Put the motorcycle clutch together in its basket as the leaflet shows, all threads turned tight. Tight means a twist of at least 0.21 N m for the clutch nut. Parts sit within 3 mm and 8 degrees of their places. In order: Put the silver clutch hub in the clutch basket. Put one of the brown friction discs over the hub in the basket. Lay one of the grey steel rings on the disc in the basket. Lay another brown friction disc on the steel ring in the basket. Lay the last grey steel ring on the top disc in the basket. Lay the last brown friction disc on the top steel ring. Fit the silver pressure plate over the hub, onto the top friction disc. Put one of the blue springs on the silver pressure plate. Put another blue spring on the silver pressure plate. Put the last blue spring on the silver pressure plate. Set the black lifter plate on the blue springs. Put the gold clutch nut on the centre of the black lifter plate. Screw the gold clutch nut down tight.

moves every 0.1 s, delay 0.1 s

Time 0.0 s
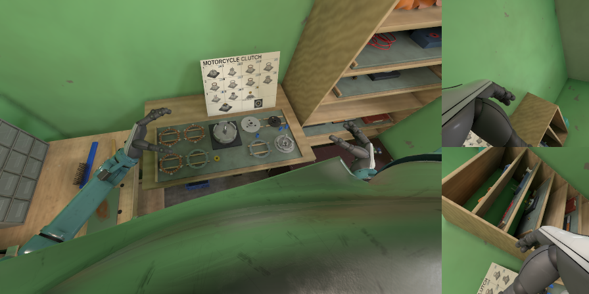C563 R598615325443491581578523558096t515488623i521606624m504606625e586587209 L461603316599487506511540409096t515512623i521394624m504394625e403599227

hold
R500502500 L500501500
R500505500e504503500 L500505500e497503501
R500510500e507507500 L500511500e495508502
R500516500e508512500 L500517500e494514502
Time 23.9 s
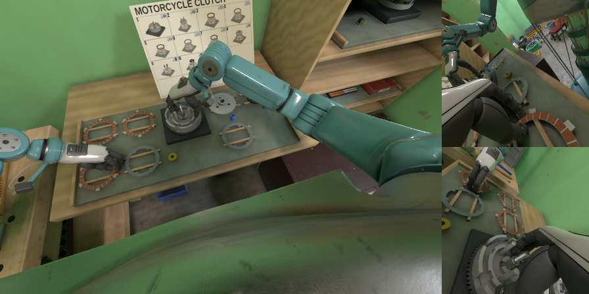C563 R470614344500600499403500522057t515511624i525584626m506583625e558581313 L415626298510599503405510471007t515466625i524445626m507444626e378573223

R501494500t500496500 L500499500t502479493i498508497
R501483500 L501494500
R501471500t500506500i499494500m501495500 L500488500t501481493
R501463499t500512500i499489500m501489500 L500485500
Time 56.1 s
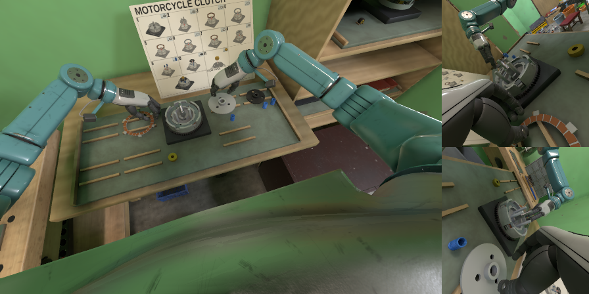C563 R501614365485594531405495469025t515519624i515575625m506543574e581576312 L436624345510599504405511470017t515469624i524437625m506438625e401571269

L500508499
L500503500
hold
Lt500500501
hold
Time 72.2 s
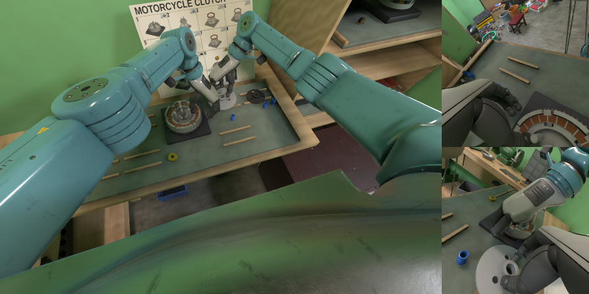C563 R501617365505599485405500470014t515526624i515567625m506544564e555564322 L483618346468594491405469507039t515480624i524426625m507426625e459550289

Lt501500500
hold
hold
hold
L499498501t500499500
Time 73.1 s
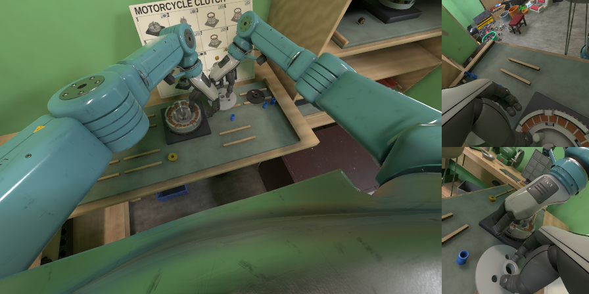C563 R501617365505599485405500470014t516527624i515567625m506544564e555564322 L482615346468594490405469508039t515480624i524426625m507426625e457549290

L495478493501497499500e453497503
L494486491503491498500e448499500
L494494490504485496500
Rt499507498 L493499488505483495500
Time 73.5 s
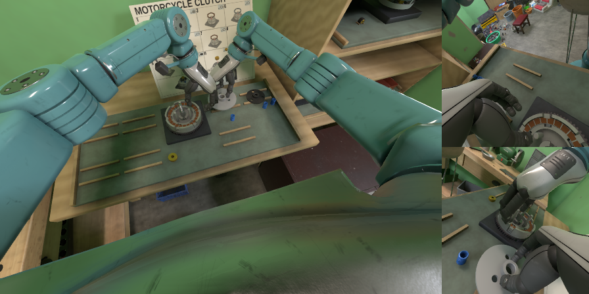C563 R501617365505599485405500470014t516527624i515567625m506544564e555564322 L481606345470595491405470501039t515480624i524426625m507426625e438548291

L493501487505482494500
L492502486505482494500
L492503485505482495500
L492504484505482495500
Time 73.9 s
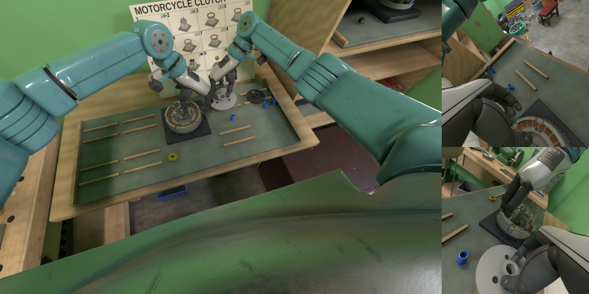C563 R501617365505599485405500470014t515526624i515567625m506544564e555564322 L478606340479597492406478474039t515480624i524426625m507426625e418551286

L492505484505482495500
L492504485505482495500
L492504485505482495500
L491505485505482495500
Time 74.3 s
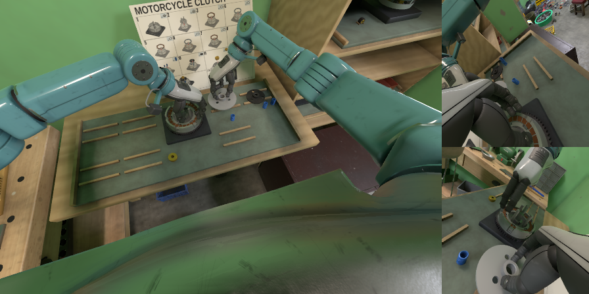C563 R501617365505599485405500470014t515526624i515567625m506544564e555564322 L475608333488599495415487449039t515480624i524426625m507426625e404554279

R499498499 L491504485505482495500
R493491495 L492504485505482495500
R485483491 L492504485505482495500
R476473486500499500500 L491505485505482495500
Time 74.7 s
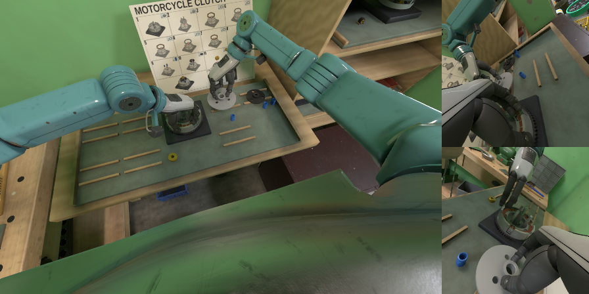C563 R500616365505599485405500470014t515526624i515567625m506544564e556565322 L472610327495600501430497428039t515480624i524426625m507426625e395558271

R469466481e497492503 L491505485505482495500
R464465478500499500500 L491505485505482495500
R461470476500499500500 L492504486505482495500
R457480474500498500500 L492505486505482496500
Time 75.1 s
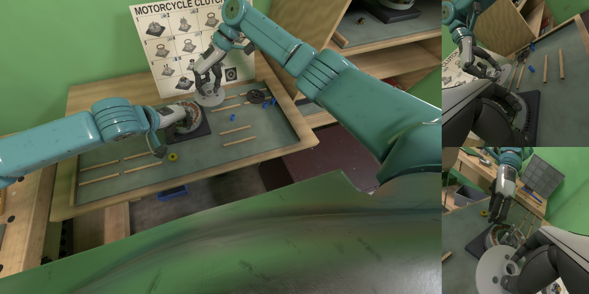C563 R488603358505599485405500469014t515526624i515567625m506544564e554562323 L468612321502600508451508413039t515480624i524426625m507426625e391566262

R456490473 L491505485505482496500
R463498476499498501500 L492504485506482496500
R472503482t502507499 L492504485506482495500
R484511491 L492505485505482495500
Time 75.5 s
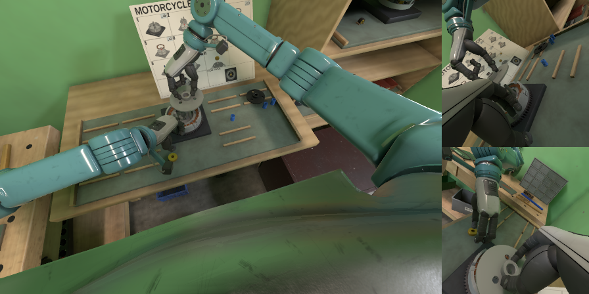C563 R471598347506599485406500467014t515526624i515567625m506544564e545562322 L465614315505598517476517404039t515480624i524426625m507426625e390574253

R494516497 L492505485505482496500
R499512500 L493505485506482496500
L494505486505483496500
L496503491503489497500
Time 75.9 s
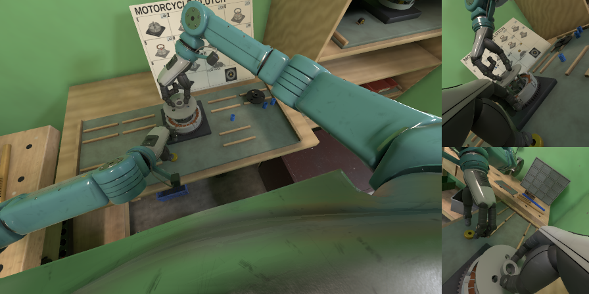C563 R467602344505599485406500466014t516526624i515567625m506544564e542564321 L462615310506597525500525403039t515480624i524426625m507426625e391582245

hold
R501500500 L500500500
hold
Rt500508498
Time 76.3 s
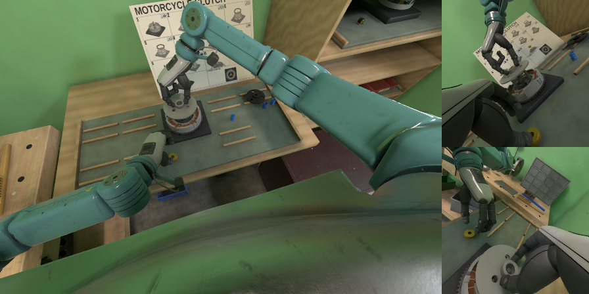C563 R467603344505599485406500466014t516526624i515567625m506544564e542564321 L460616307506595529514528405039t515480624i524426625m507426625e393585242

R500502500
R500506500
R500510500500501500500
R500514500
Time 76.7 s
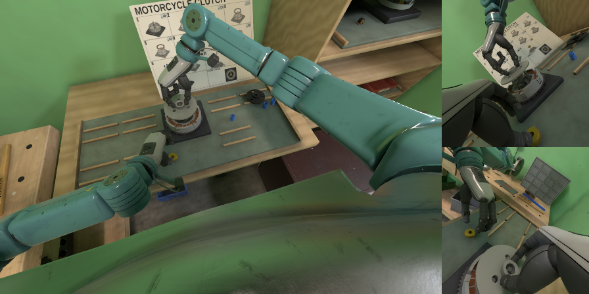C563 R467604344505599485406500466014t516527624i515567625m506544564e542565321 L460616307506595529513528405039t515480624i524426625m507426625e393585242

R500516500
R500516500
R500514500
R500512500t499507499
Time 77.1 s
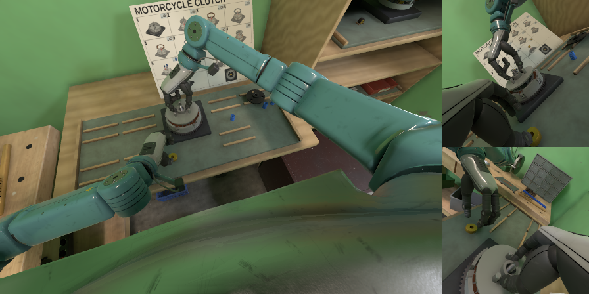C563 R467610344505599485406500467014t516527624i515567625m506544564e542567319 L460616307506595529513528405039t515480624i524426625m507426625e393585242

R500508500
hold
hold
hold
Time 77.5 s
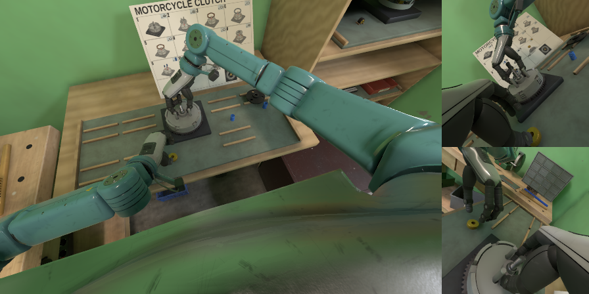C563 R467614344505599485406500467014t515526625i515567625m506544564e541569319 L460616307506595529513528405039t515480624i524426625m507426625e393585242

Rt500504499i500496499
R500500500t501500500i500499500
Rt500499500i500501500
Rt500498500i500502500
Rt500498500i500502500
Rt500497500i500503500
Rt500494500i500505500m500499504
Rt500495500m500500506
Ri500503500m500500506
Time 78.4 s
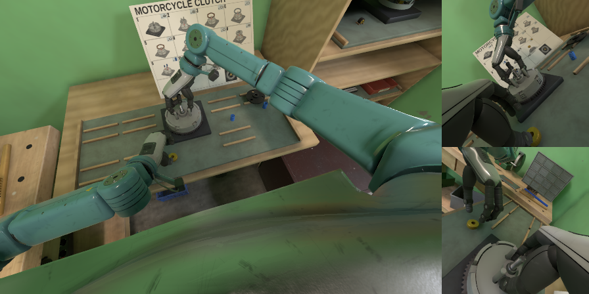C563 R467614344505599485406500467021t515522625i515571625m506544564e541569319 L460616307506595529513528405039t515480624i524426625m507426625e393585242

Rm500500506
Rm500500505
hold
R500494500m500500502
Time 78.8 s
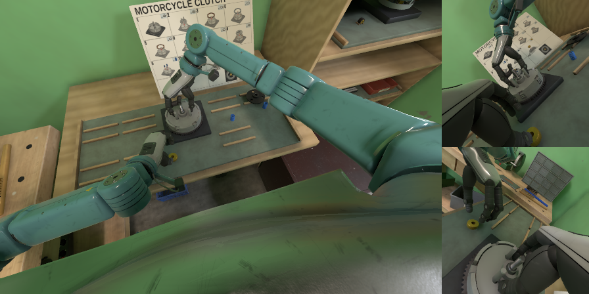C563 R467614344505599485406500467025t515519625i515574625m506544571e541569319 L460616307506595529513528405039t515480624i524426625m507426625e393585242

R500484500
R500472500t501506500i500495500
R500463500e504484509
R505465501500503500500i500495500
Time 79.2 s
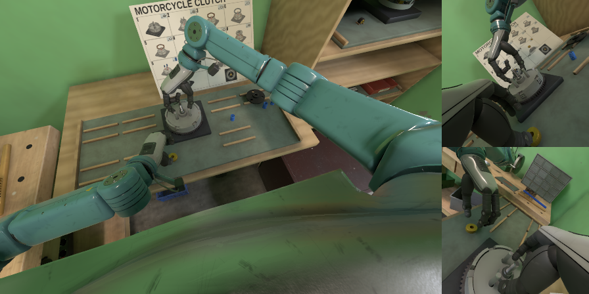C563 R467609344505599485406500467025t515519625i515574625m506544574e542567320 L460616307506595529513528405039t515480624i524426625m507426625e393585242

R513477504501508501500t500503499
R522489505503512501500t500507499i501493499m500500497 L500500500
R527496506503515502500t500501500i500498500m499500500
R530500507503517502500t500504499i500495499m500500499
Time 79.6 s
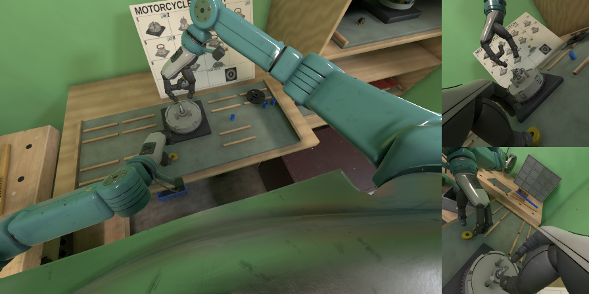C563 R470597345503599486403500474016t515525624i515569625m506544574e551564322 L461616307506595529513528405039t515480624i524426625m507426625e393585242

R531502508504518502500t500497500i500502500m500500502
R530503508504518502500i500502500
R530504507504518503500
R529505507503518503500
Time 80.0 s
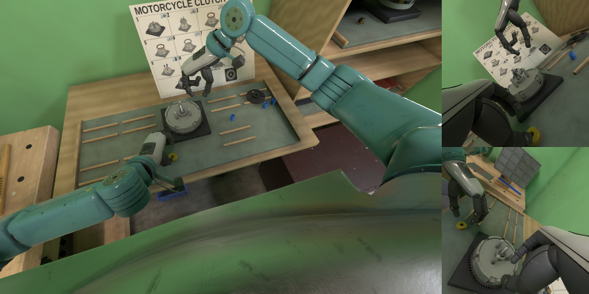C563 R484597349497600493400497502014t515526624i516567625m506543574e568569319 L460616307506595529513528405039t515480624i524426625m507426625e392585242

R530506507503518502500
R530507507504518502500
R530508507504518502500
R529508507504517502500
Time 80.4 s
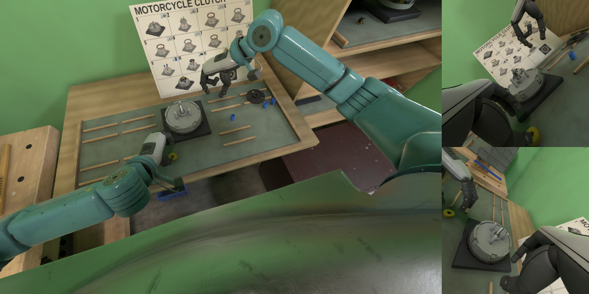C563 R495599352493600498403493525015t515525624i516568625m506543574e583572313 L460616307506595529513528405039t515480624i524426625m507426625e392585242

R529507508504517502500
R529507507504518502500
R530508507503518502500
R530508507503518502500
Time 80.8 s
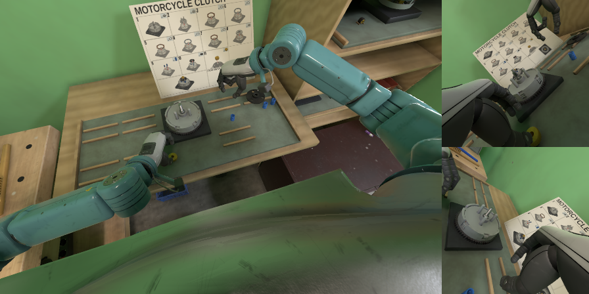C563 R507602355490599507413488548015t515525624i516568625m506543574e596573306 L460616307506595529513528405039t515480624i524426625m507426625e392585242

R530508507504518502500
R529507507504518502500
R529507507504518502500
R529508507504518502500e515498484
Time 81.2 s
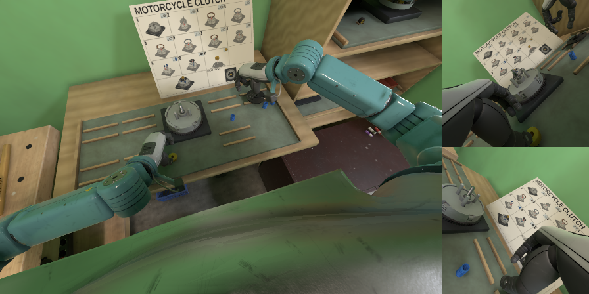C563 R521606359489598515431482570015t515525624i516568625m506543574e605574298 L460616307506595529513528405039t515480624i524426625m507426625e392585242

R529508507504518502500
R529507507504518502500
R529508507504518501500
R529508508504518501500
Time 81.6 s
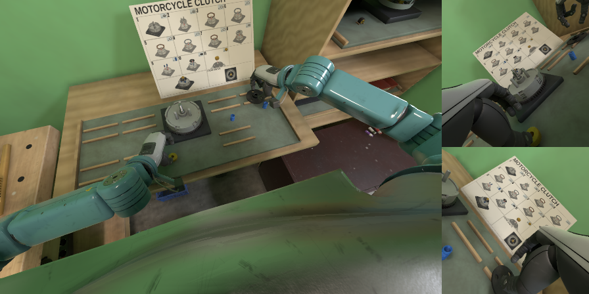C563 R533609362491597523453475585015t515525624i516568625m506543574e610574291 L460616307506595529513528405039t515480624i524426625m507426625e392585242

R529508508504518502500
R529508507504518502500
R528507506503517502500
R521505505503513501500
